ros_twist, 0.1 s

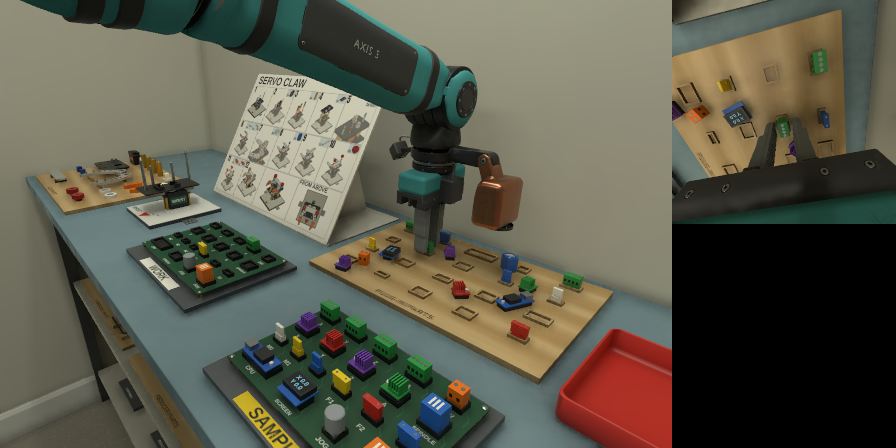R 811 -179 30, 0 0 -100, 98 -22 0, 22. Camera 216 -405 313, 77 52 -38, 56 -83 0

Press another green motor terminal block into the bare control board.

twist: {linear: {x: 0.004, y: 0.002, z: -0.005}, angular: {x: 0.00, y: 0.00, z: 0.00}}
gripper: {position: 0.000}
